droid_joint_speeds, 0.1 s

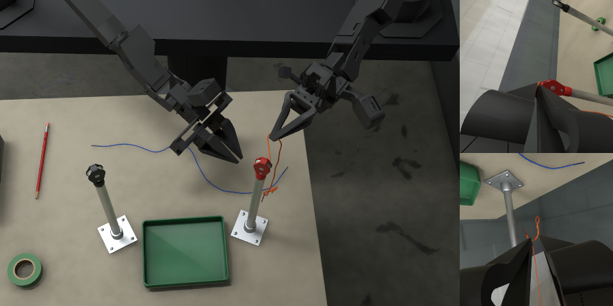R joints 51 45 73 1 -10 -7, 513 82 129, 61 74 -30, -79 60 -11, 11. L joints 30 13 94 134 11 -42, 573 136 326, 77 -62 -14, -16 4 -99, 2. Camera 1031 22 1178, -45 4 -89, 1 100 4

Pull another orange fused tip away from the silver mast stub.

[-0.09, 0.36, -0.60, -0.13, 0.18, -0.43, 0.83, 0.00, 0.00, 0.00, 0.00, 0.00, 0.00, 0.98]
